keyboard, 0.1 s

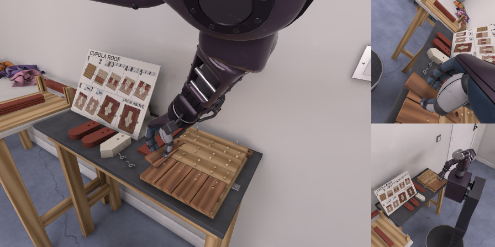R -44 315 407, -1 100 -1, -77 0 64, 21, tips 12 21 104, 19 54 105, 5 55 105, -9 36 47, -18 35 43. Base. Camera 475, 3 50 87, 100 -6 0

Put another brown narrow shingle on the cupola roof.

> x15 B 1 -25 0.9
